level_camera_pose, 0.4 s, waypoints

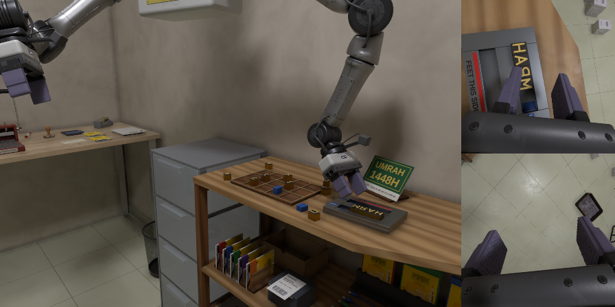R -441 58 733, 29 94 -19, 15 -24 -96, 94. L 319 318 808, 31 72 -62, -90 0 -44, 42. Camera 1260, 0 26 97, 100 0 0
R390514433529594481515476404094 L580580452531572438410500456042

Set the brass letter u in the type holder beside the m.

L572580452500572430400500500042
